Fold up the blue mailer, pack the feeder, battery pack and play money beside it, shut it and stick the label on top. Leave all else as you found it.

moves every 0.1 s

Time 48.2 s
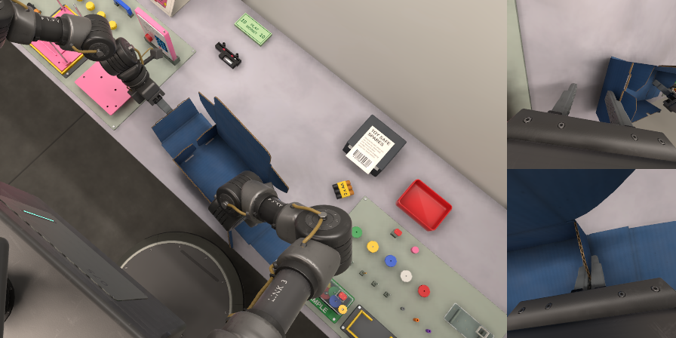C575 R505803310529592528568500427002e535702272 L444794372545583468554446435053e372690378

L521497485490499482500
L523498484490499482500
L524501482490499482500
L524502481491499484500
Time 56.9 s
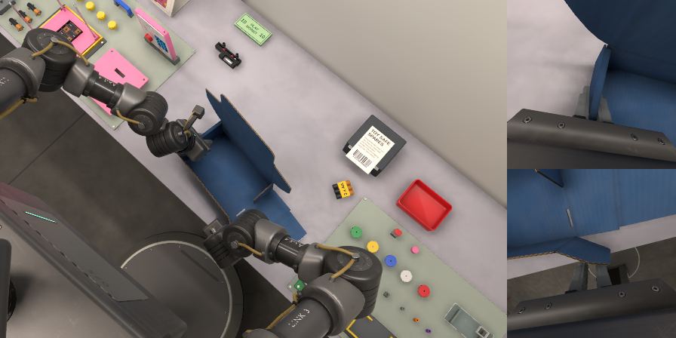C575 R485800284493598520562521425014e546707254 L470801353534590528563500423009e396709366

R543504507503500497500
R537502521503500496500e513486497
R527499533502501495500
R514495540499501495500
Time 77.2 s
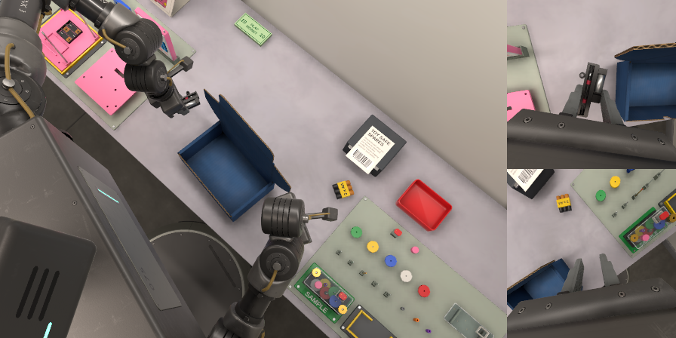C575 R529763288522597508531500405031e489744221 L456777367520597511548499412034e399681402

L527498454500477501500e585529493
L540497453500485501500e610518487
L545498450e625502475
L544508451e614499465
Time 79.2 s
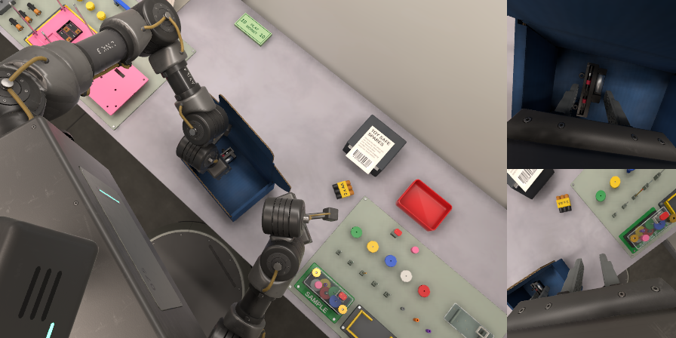C575 R529763288522597508531501405031e489744221 L480803337518597514562500422048e450705382

L499487500
L499468499
L499448498e521475506
L499435498e543455504
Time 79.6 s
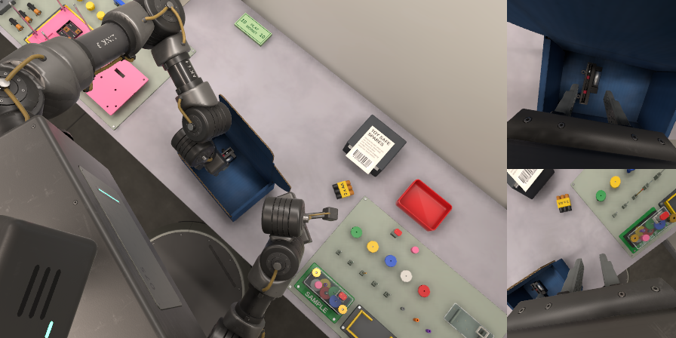C575 R529763288522597508531500405031e489744221 L479789336518597514562499422048e453700384

L493437508e542442508
L484448522e512450518
L470468538e463469535
L459487550
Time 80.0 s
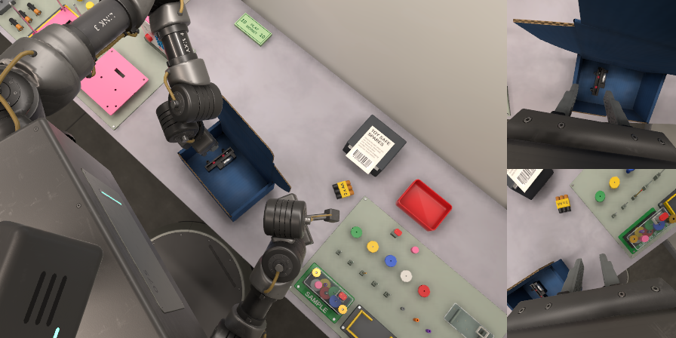C575 R530764287521597508531501405031e489744221 L472771346518597514562500422048e457682391

L457498552500506501500
L464500544500515501500
L472499537500522500500
L481497539501527500500
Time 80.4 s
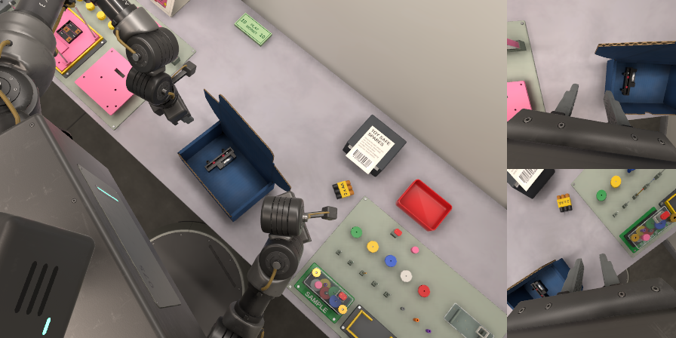C575 R529763288522597508531500405031e489744221 L458771364519598510545500410048e417676405

L494495548501534500500
L507493557501539499500
L520492564501542499500e481476502
L529491566501543500500
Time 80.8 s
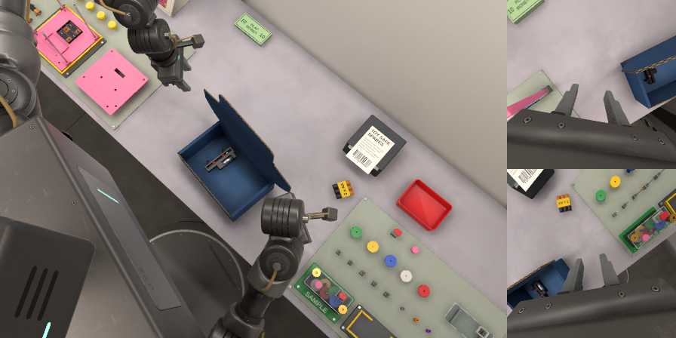C575 R529763288522597508531500405031e489744221 L462768387523597500493502400048e397667406

L534489566501543500500
L534489563501542500500
L530490557501539499500
L524492549501533499500
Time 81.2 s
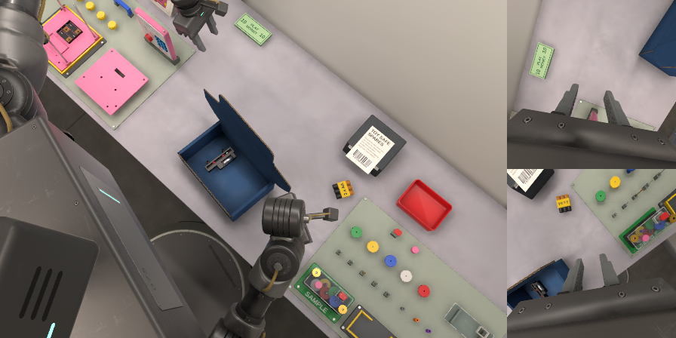C575 R529763288522597508531501405031e489744221 L475764412520597489441503419048e408663407

L513495530501519500500
hold
L500500500501501500500
hold
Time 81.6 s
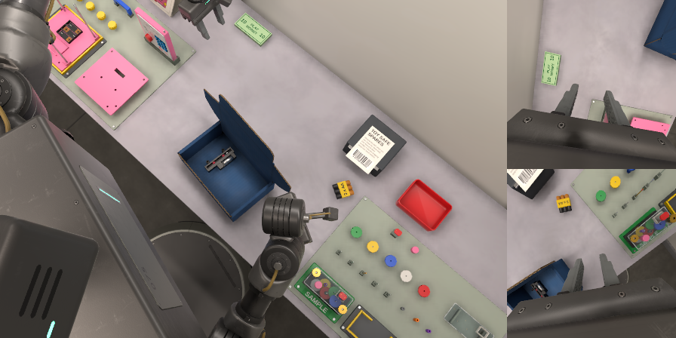C575 R529763288522597508531500405031e489744221 L477763417519597487432503427048e415662408

hold
L500500500 B505500500
B518500500
B535500500
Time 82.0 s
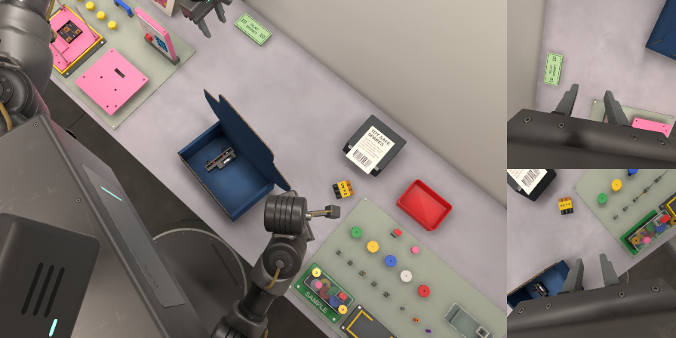C575 R531763290522597508532501405031e491744223 L479762419520597488433504426048e417663409

B546500499
B549500498
B543500498
B529500499
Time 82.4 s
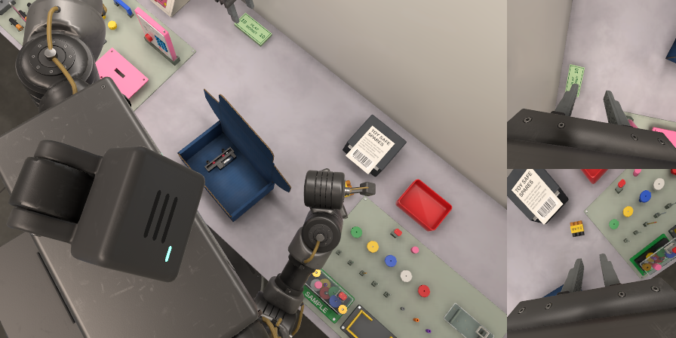C575 R550764301521597507532500405031e508744233 L498764431518597487432503426048e433663419

hold
hold
hold
hold
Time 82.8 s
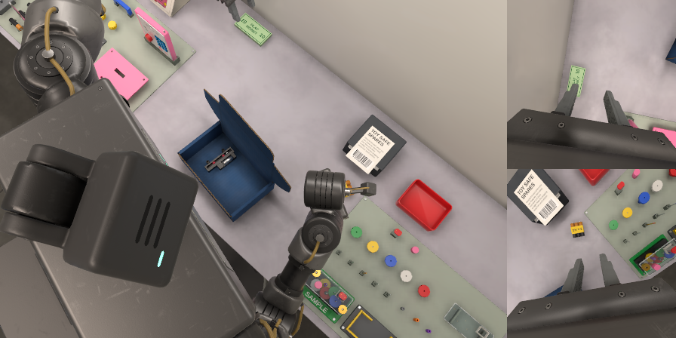C575 R548763300522597508531501405031e510744234 L497762429520597488432504427048e436662421

hold
hold
hold
hold
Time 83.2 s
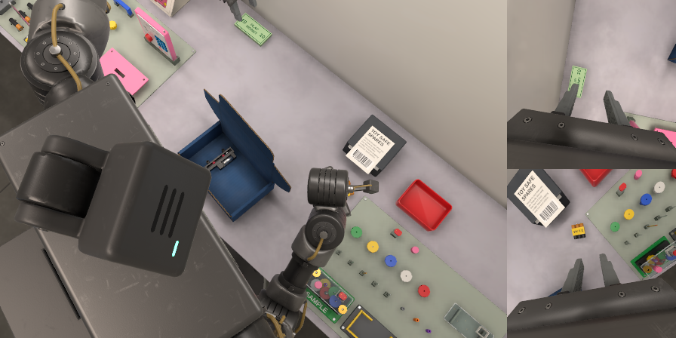C575 R550764302521597507532500405031e510744234 L499763431519597487432503426048e435663421

hold
hold
R509512510500501500535 L498513507500500500540
R517525521500502500500 L496527514500500500540
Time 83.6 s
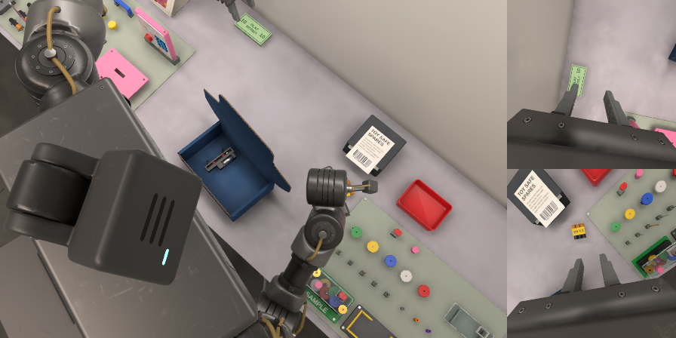C575 R551766303522597508531500405037e511744235 L497766432519597487432504426048e435663421

R524537531499503500500 L493540519500500501540
R526542534499503501500 L494545520500500500540
R523543527 L496544514500500500540
R516539517501501500500 L501536506500500500527
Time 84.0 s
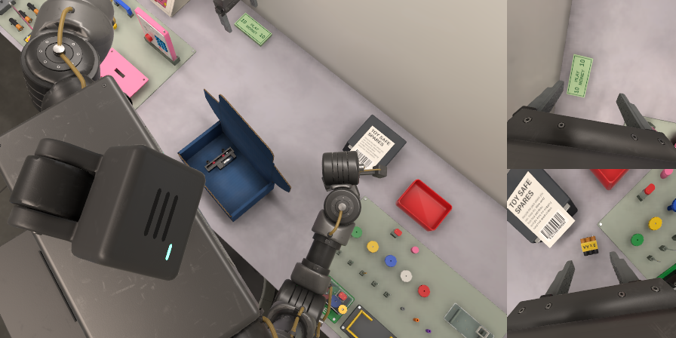C575 R561782315521598505527499404066e524740240 L495783438519597487432503427105e443673418

R507524507 L503520500
R502509502 L501507499
hold
R499500500
